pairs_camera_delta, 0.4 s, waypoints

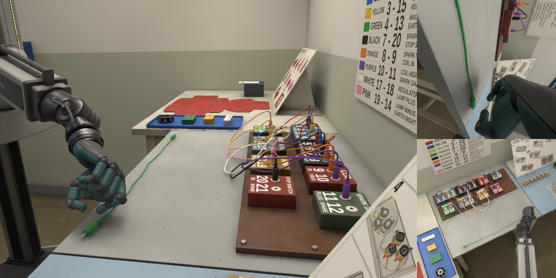R -206 127 534, -20 77 -61, 97 6 -24, 6, tips 18 30 104, 18 65 105, 6 36 87, -8 31 78, -18 32 70. Base. Camera 314, -2 -95 -30

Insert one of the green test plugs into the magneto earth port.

position x=+1 y=+34 z=+8 rotation rx=+1.3 ry=-1.9 rz=-0.8 grip=+1 thumb thumb_x=+0 thumb_y=+0 thumb_z=+0 index index_x=+0 index_y=+0 index_z=+0 middle middle_x=+0 middle_y=+0 middle_z=+0 ring ring_x=-1 ring_y=+0 ring_z=-1 little little_x=+0 little_y=+0 little_z=+1 | base forward=+0 left=+0 turn_left=+0.0
